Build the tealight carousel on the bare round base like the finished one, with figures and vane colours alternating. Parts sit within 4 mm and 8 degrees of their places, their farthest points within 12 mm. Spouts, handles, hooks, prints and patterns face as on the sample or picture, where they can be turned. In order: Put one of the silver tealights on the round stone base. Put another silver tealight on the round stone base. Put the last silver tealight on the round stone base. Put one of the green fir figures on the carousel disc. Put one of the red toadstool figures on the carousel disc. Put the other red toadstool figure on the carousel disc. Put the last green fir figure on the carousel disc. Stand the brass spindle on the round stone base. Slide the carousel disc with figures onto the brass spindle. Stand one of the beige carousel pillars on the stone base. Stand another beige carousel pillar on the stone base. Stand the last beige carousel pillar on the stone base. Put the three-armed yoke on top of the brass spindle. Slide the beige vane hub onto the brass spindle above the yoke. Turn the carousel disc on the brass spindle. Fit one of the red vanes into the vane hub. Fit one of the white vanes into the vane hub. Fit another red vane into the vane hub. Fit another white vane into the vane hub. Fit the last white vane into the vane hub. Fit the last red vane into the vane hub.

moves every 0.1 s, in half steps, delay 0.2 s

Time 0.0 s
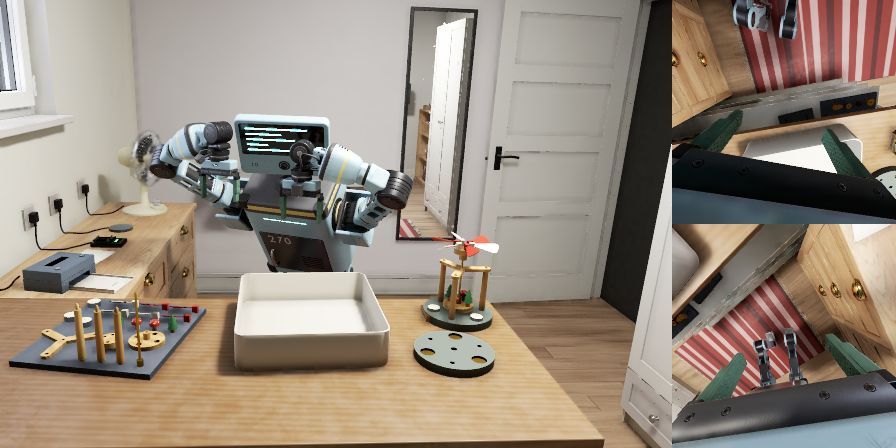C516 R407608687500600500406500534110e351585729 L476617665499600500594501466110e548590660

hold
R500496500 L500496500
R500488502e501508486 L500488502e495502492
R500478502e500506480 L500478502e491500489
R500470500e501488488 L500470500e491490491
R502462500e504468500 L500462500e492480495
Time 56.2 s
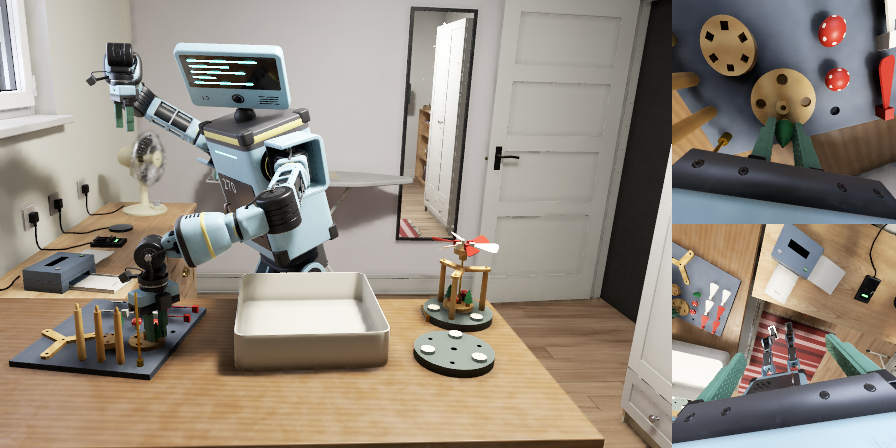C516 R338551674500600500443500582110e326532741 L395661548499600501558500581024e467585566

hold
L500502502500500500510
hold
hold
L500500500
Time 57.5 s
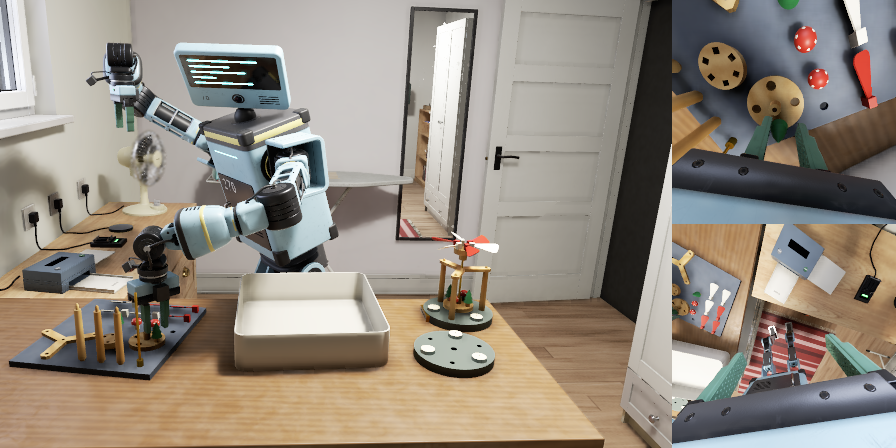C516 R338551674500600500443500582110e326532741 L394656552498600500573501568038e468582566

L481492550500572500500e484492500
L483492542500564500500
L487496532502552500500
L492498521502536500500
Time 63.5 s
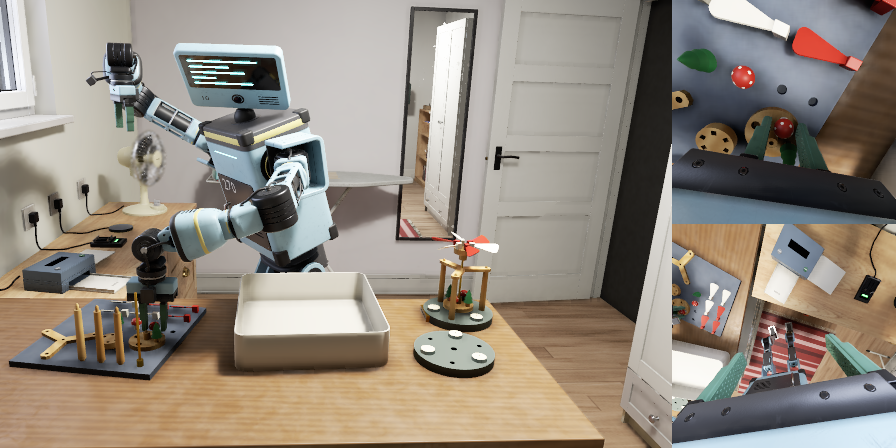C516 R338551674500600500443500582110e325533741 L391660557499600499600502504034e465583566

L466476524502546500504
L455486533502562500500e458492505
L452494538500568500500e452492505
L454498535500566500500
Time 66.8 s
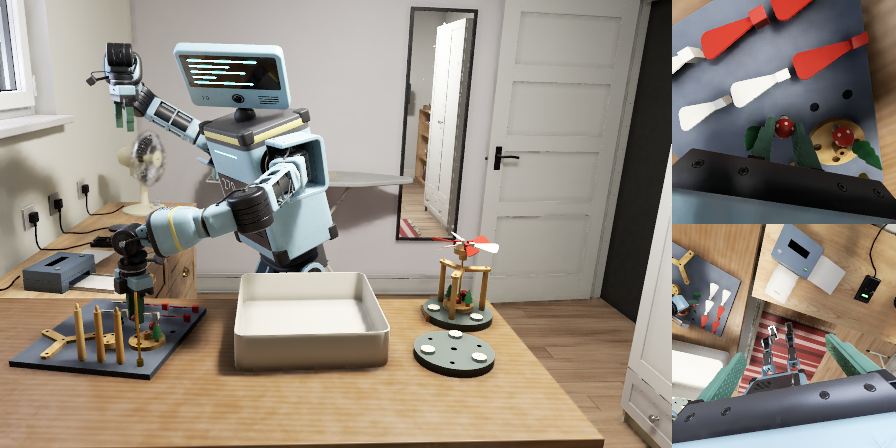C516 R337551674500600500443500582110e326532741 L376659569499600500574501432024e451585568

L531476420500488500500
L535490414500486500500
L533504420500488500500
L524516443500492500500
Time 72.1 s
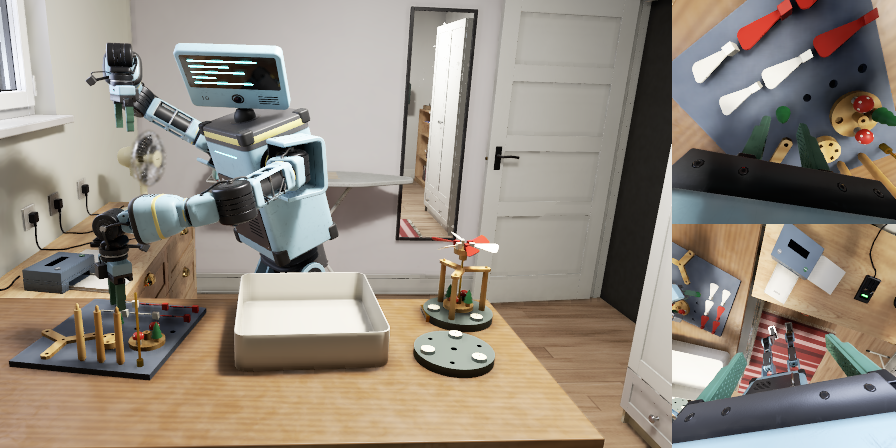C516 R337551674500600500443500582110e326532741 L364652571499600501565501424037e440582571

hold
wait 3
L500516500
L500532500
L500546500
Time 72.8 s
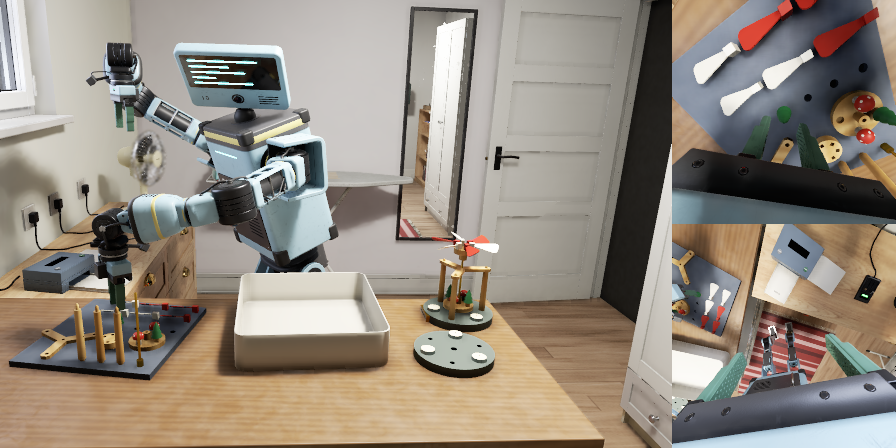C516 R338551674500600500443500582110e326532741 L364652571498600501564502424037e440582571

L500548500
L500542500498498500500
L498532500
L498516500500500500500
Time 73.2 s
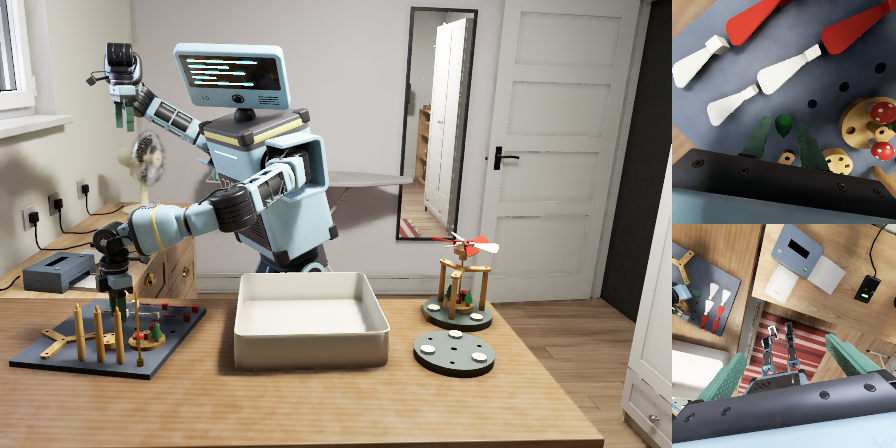C516 R338551674500600500443500582110e325532741 L364661571499600501565501424037e439586572

L500506500
hold
L502500500500500500483
hold
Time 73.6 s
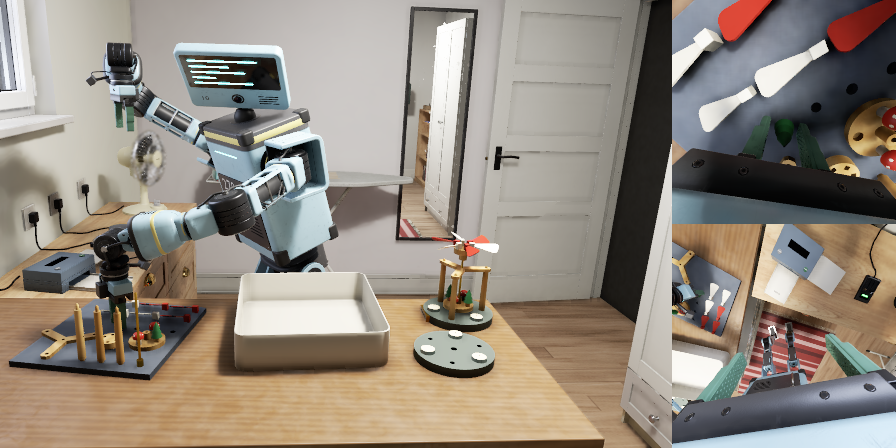C516 R338551674500600500443500582110e326532741 L364665571499600500565501424037e438588573

L500500500
hold
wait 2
L500482500
L502468498500504500500
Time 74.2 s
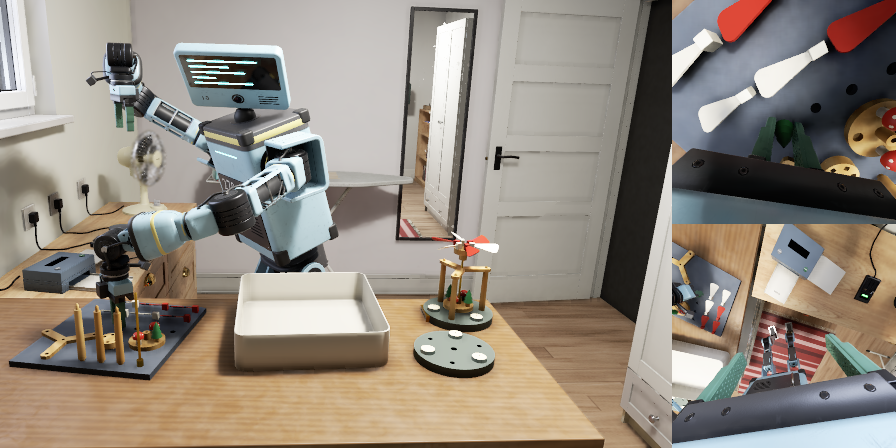C516 R338551674500600500443500582110e326532741 L364665571499600500565501424024e438588573

L511472487500518500500e513478492
L524488477500538500500
L532492466500556500500
L542494459500568500500
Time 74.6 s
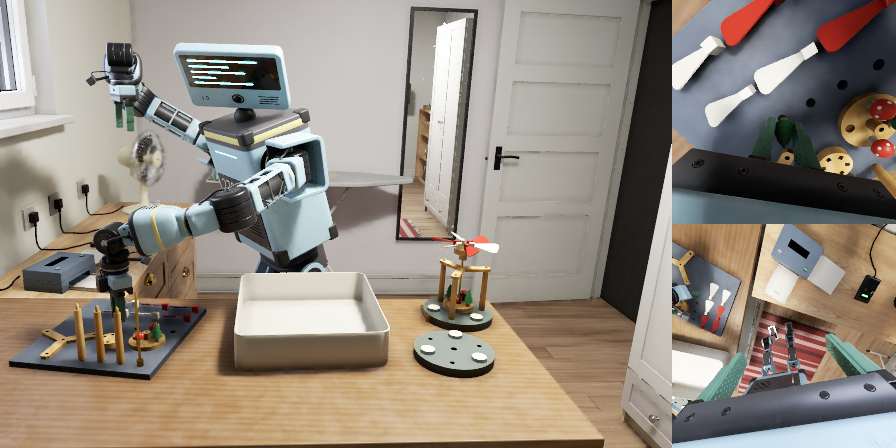C516 R338551675500600500443500582110e326532741 L365660570499600500560501420024e440586572

L545492455500574500500
L545492457500576498500
L540492461500570498500e533488490
L532494466500558500500e531488492
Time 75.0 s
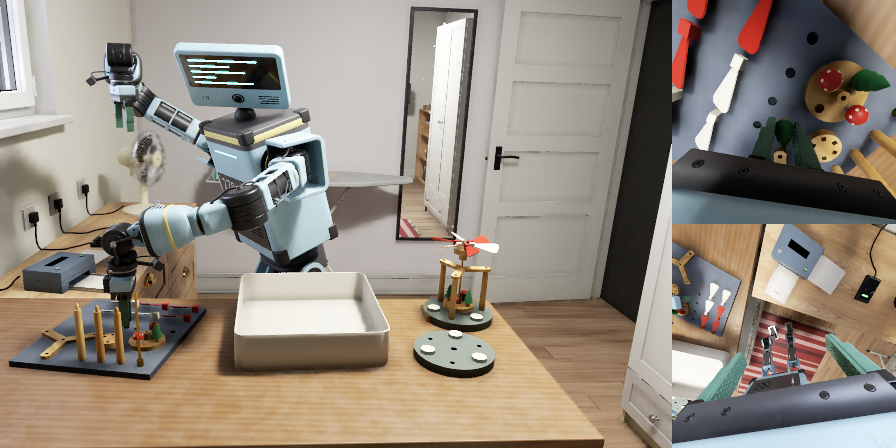C516 R338551674500600500443500582110e326532741 L373658561498600500517501401024e448584569

L525496475500542500500e521492494
L516496484500528500500
L507498493500514500500
hold
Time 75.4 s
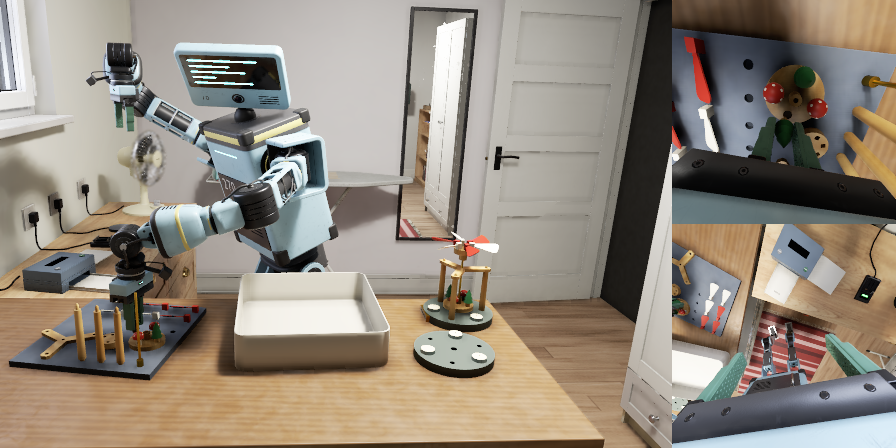C516 R338551674500600500443500582110e326532741 L381657554499600500473500404024e455582567

hold
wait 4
L500502500
L500506500
L500508498498500498500
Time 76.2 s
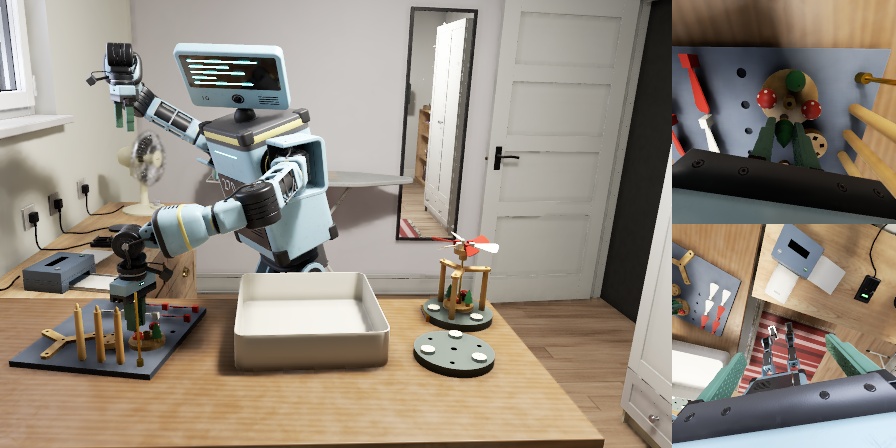C516 R338551674500600500443500582110e325532741 L382657553499600500467500405024e455582567

L500510498
L500510500
L500510502
L500508500
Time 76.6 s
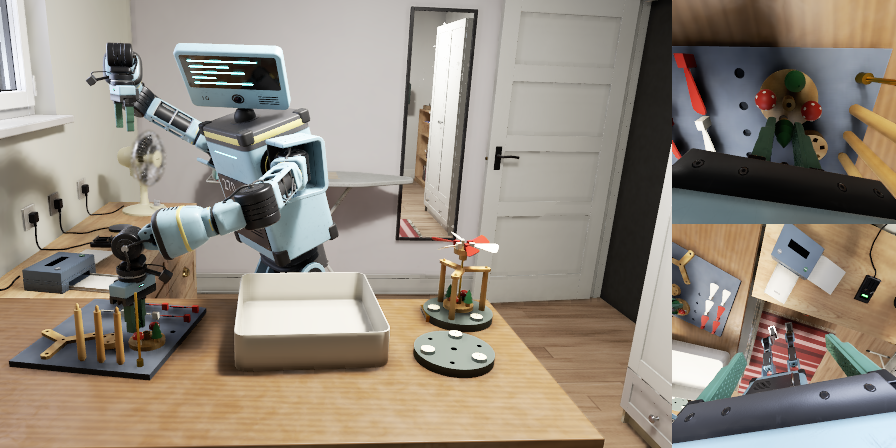C516 R338551674500600500443500582110e325533741 L381658553499600500467499405024e455583567

L500508500
L500508500
L500510500
L500508500
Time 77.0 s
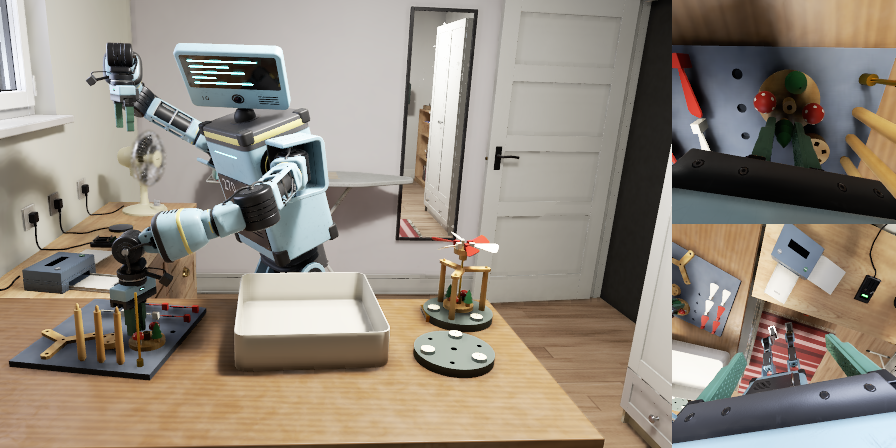C516 R338551674500600500443500582110e325532741 L382660553499600500468499405024e454584567

hold
hold
L500502500500500498510
hold
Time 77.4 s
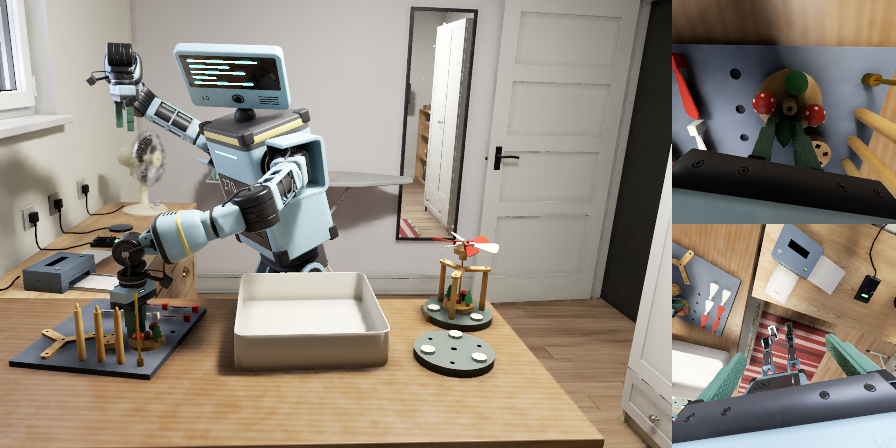C516 R338551675500600500443500582110e326532741 L382661553499600499468499405024e454584567

L500502500
hold
L500490500
L500470500
L500448496
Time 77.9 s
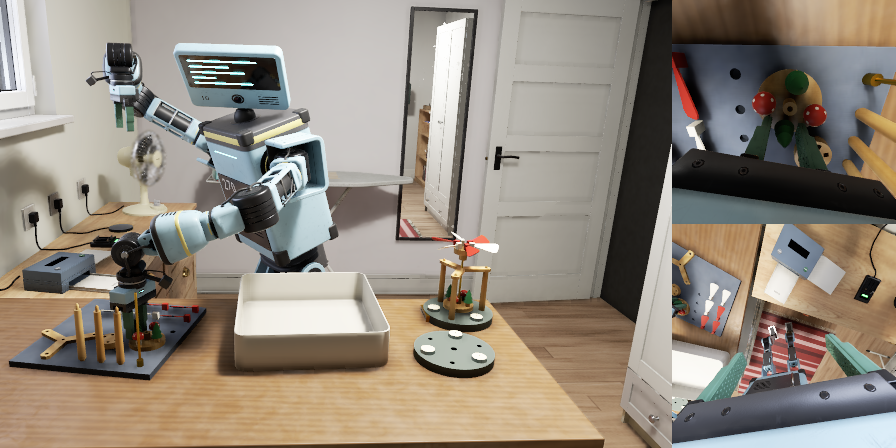C516 R338551674500600500443500582110e325533741 L381662553500600499468499405034e454585567

L499432492
L499424474500500502494
L500420448
L508422429e496466498
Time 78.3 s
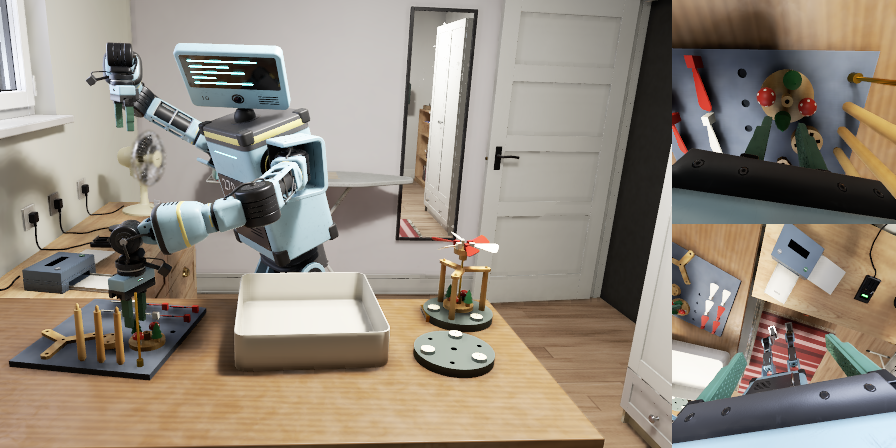C516 R338551674500600500443500582110e325532741 L382652552500600499467499405034e455581567

L520426425e500466500
L532428428e508470499
L541428433500500500500e514472498
L542436441
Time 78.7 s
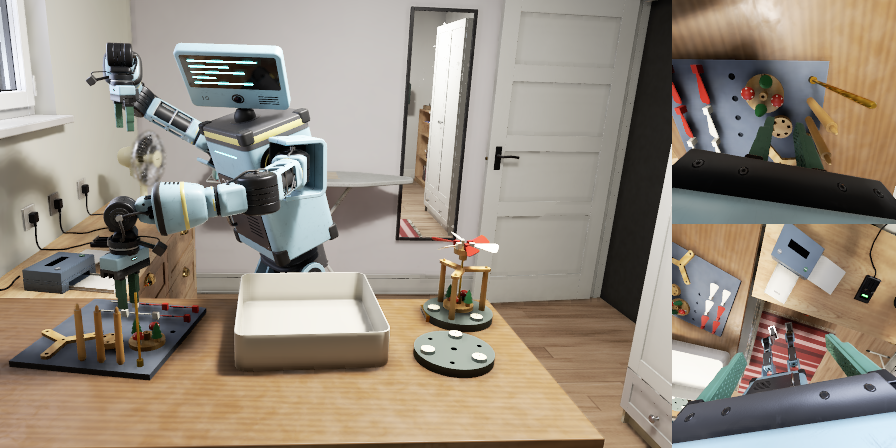C516 R337551674500600500443500582110e326532741 L384635539499600500467499405028e456574566

L535446452
L523466469500500500500
L511484487
hold
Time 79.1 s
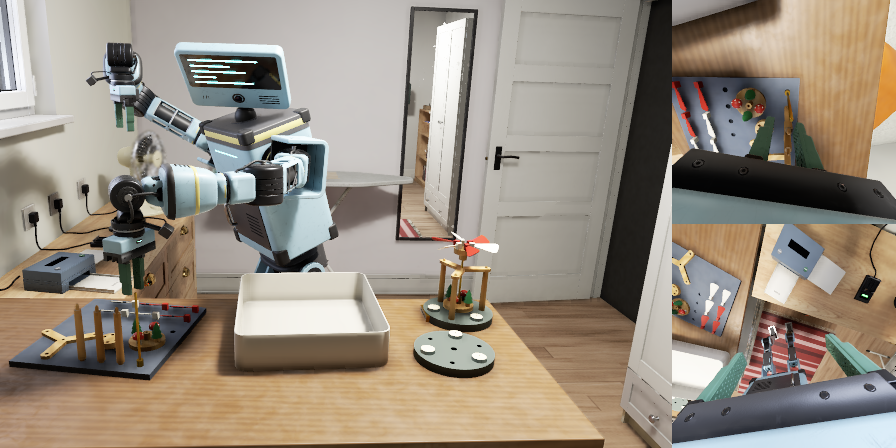C516 R338551674500600500443500582110e326532741 L392621526499600500467499406028e459569566

hold
hold
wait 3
L498520500
L498538502
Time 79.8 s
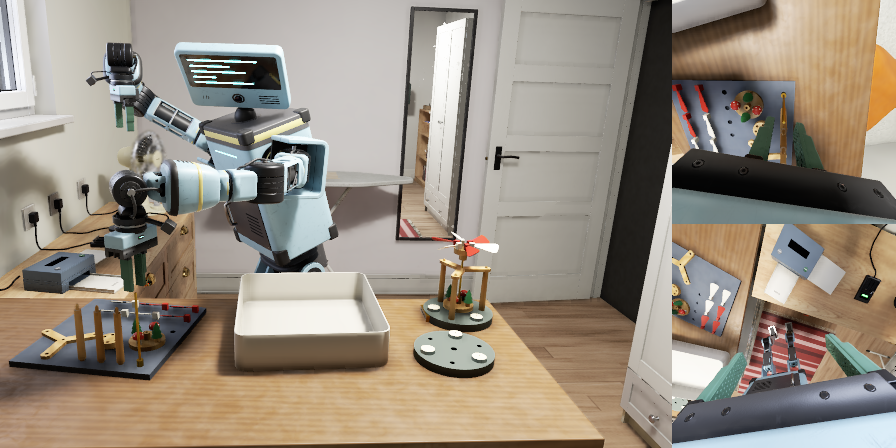C516 R338551674500600500443500582110e326532741 L394619524499600500467499406028e459568566

L500552502
L500556500
L500560500
L498558500
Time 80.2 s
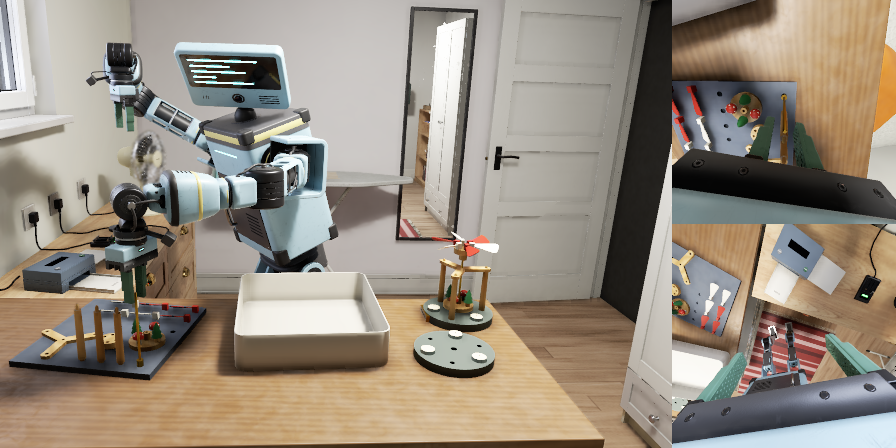C516 R338551674500600500443500582110e326532741 L393627524499600500467499406028e459571566

L500548500e496514500
L500536500e496508500
L500518500
hold
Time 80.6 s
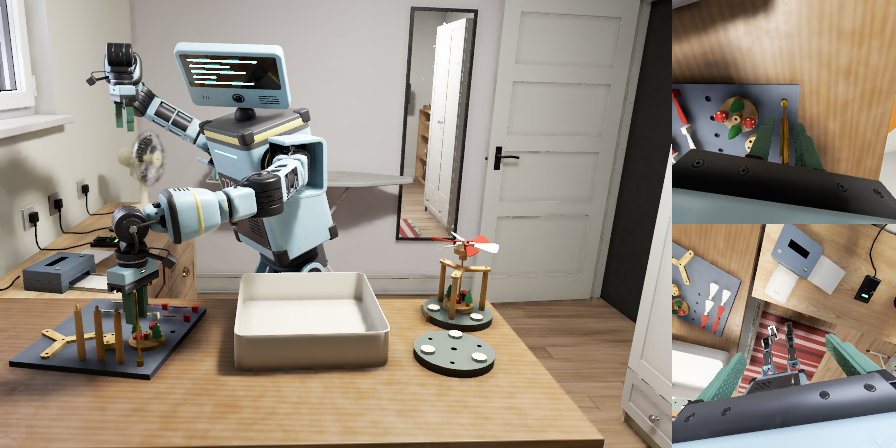C516 R338551674500600500443500582110e326532741 L393639524499600500467499405028e458576566

L500500500
L500500500500500500472
hold
hold
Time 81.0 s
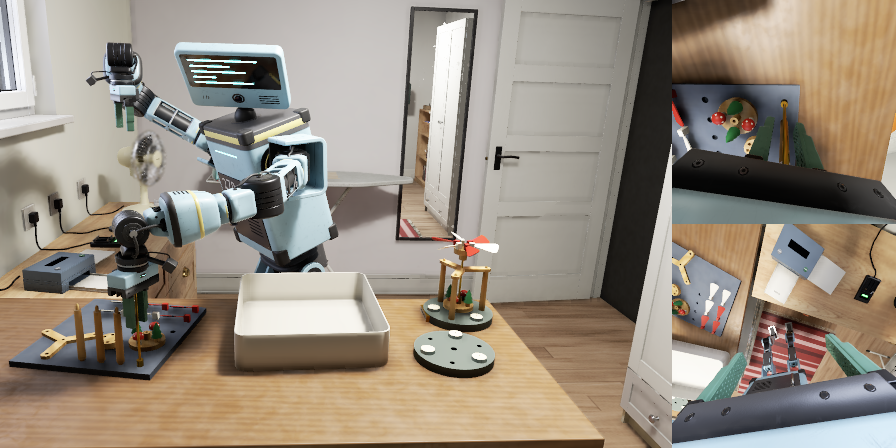C516 R338551674500600500443500582110e326532741 L393640524499600500467499405026e458576566

hold
hold
hold
L500482500
L506468499
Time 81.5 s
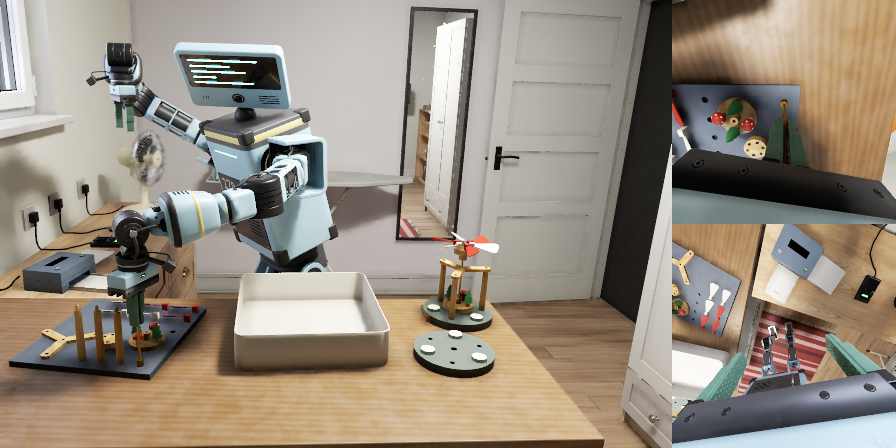C516 R338551674500600500443500582110e326532741 L393640524499600500467499406004e458576566

L532474494
L561490491
L587496486
L603496484
